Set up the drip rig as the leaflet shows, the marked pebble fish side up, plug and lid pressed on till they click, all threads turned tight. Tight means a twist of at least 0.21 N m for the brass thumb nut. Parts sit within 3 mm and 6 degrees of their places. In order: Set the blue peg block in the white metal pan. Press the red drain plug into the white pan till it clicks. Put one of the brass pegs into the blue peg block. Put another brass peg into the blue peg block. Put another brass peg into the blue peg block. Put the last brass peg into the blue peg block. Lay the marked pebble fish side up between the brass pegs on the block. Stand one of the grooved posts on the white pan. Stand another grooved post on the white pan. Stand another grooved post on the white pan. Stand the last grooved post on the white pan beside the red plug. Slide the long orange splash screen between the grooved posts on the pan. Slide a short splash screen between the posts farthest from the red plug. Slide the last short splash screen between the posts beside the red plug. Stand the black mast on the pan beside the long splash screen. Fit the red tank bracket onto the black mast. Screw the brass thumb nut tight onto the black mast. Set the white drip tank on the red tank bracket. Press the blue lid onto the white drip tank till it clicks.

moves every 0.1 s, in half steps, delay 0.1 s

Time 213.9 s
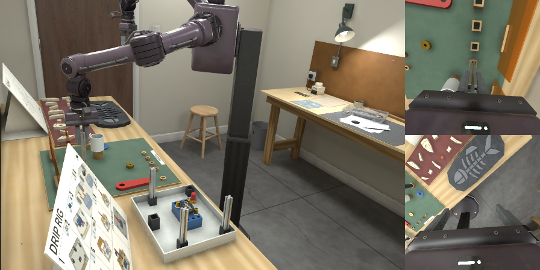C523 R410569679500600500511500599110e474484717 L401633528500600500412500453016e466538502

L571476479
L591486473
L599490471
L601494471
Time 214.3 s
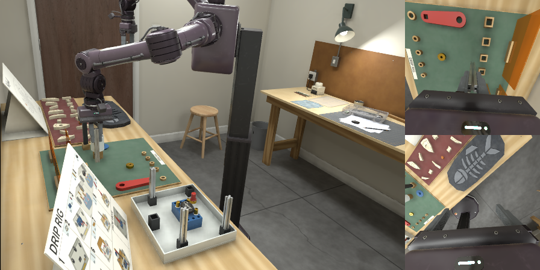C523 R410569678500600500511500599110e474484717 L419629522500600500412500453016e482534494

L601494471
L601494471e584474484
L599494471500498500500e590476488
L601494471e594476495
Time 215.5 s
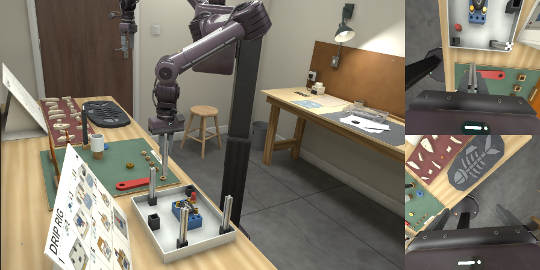C523 R410569678500600500511500599110e474485717 L485626502500600500413500451016e543511502

L592498472
L577508476e519464529
L557518485e486462508
L531520491e475476493
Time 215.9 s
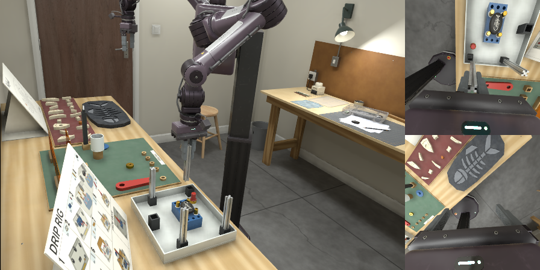C523 R411569679500600500511500599110e474485717 L501628497500600500413500451016e549503509

L512518497e480492489
L503510501
hold
hold
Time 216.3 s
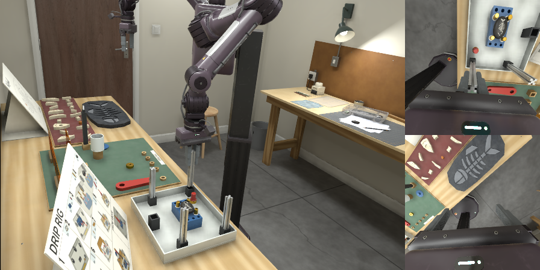C523 R410569678500600500511500599110e474485717 L502631496500600500413500451016e547502507

hold
hold
hold
hold
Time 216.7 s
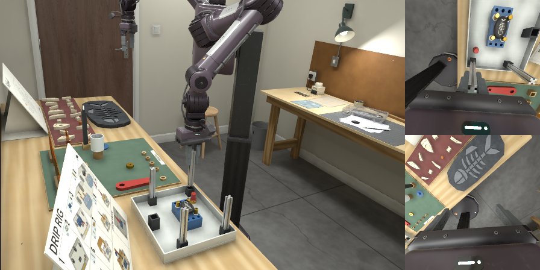C523 R410569679500600500511500599110e474484717 L503631496500600500413500451016e547502507

hold
hold
hold
L503500501
L504500500e487494495
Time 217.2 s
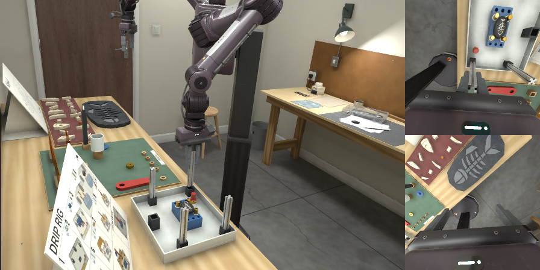C523 R410569678500600500511500599110e474484717 L503631496500600500413500451016e547502507

L504502498e482490493
L502504499e479492491
L501506502e484496492
L503506501
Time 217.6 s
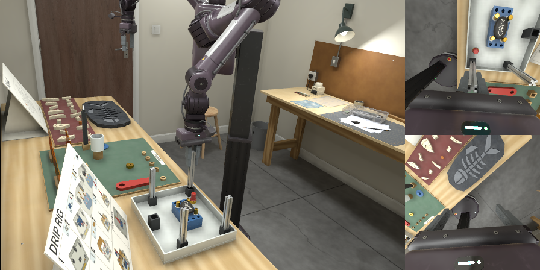C523 R410569678500600500511500599110e474485717 L503632496500600500413500451016e543500506

L503506503
L503506503
L503506501
L503506501
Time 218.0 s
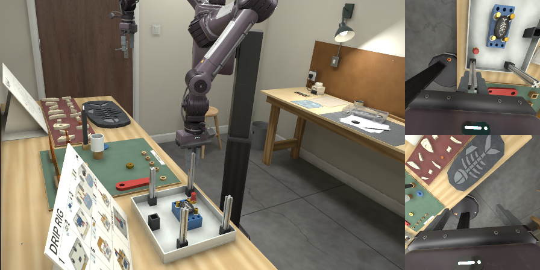C523 R410569678500600500511500599110e474485717 L503634496500600500413500451016e542501505

L501504502
hold
hold
hold
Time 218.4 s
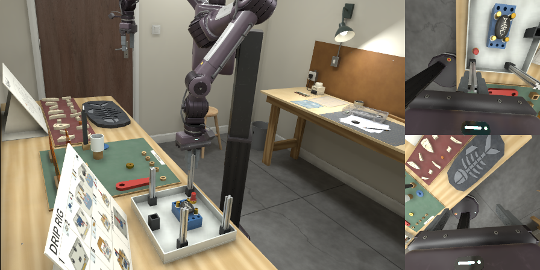C523 R410569678500600500511500599110e474485717 L503635496500600500413500451016e542501504

L503514503
L503528503
L503526501
L503518501500500500514
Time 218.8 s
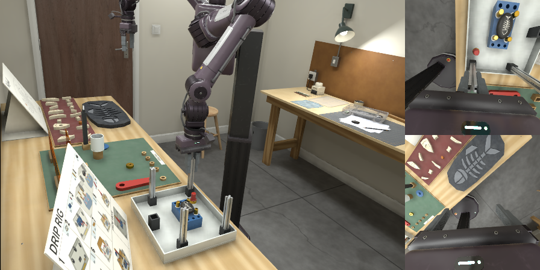C523 R410569678500600500511500599110e474485717 L503640496500600500413500451016e539504502

L503508501
hold
hold
hold
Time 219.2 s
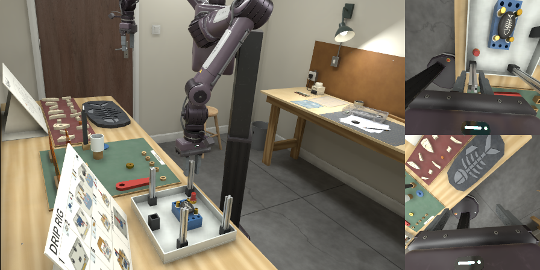C523 R410569679500600500511500599110e474485717 L503641496500600500413500451030e539505501

hold
L501500502
hold
hold
hold
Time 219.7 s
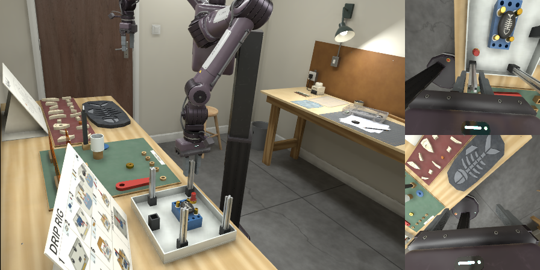C523 R410569678500600500511500599110e474485717 L503641496500600500413500451030e539505501

hold
L503478501
L503458501
L499442503e525468529
